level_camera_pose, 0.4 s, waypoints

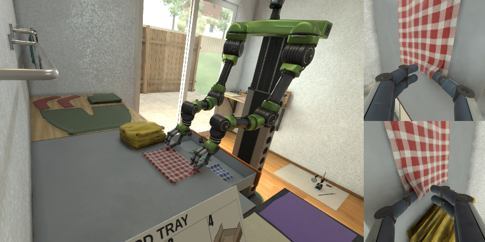R -6 525 971, -57 70 -42, -57 -71 -42, 24, tips 0 -21 146, 12 20 147, -12 21 146. L 135 525 787, -57 71 -42, 57 71 42, 24, tips 0 21 145, 12 -20 146, -12 -20 146. Base. Camera 1382, 4 36 93, 99 -12 0
R498631493443570458443429458024t500500500i500500500m500500500 L534631447443571458557571542024t500500500i500500500m500500500 B500500500

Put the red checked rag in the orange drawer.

R508620499444572459442430458024 L543620453444572459558569543024
